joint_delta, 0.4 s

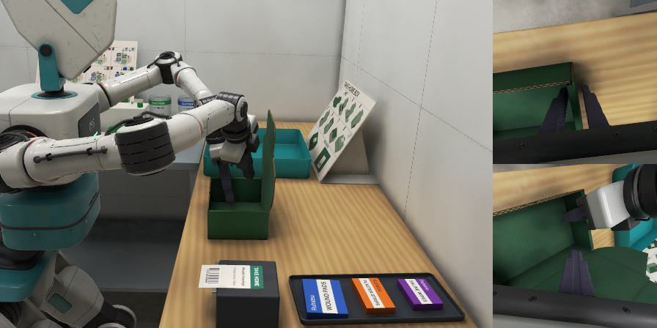R joints 106 27 -96 92 -73 55 -90, 532 37 121, 22 55 -80, 38 71 59, 0. L joints 112 32 -112 105 -85 72 -111, 488 122 21, 21 -1 -98, 3 100 0, 28. Torso joints 237. Camera 432 -1148 564, 7 94 -33, 100 -7 3

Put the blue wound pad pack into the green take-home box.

R589600443592507576798500 L499501499500500500499500
